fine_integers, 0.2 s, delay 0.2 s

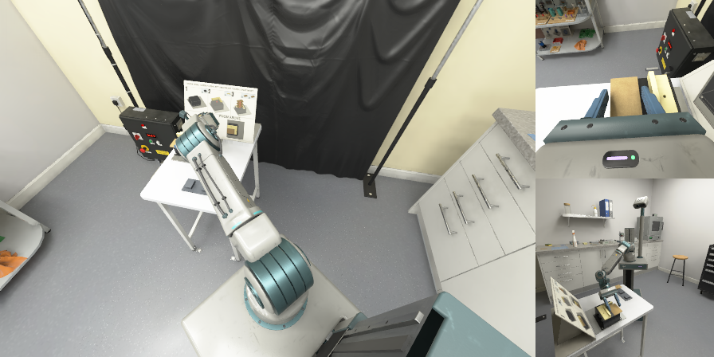R 848 -113 84, 64 47 -60, 59 -81 0, 59. Base. Camera -19 99 761, 47 -42 -77, -67 -74 0
84792,-11294,8352,-24617,-8030,-12249,5924,0,0,0

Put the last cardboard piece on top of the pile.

83653,-11573,10381,-24858,-7627,-12373,5924,12,2,2
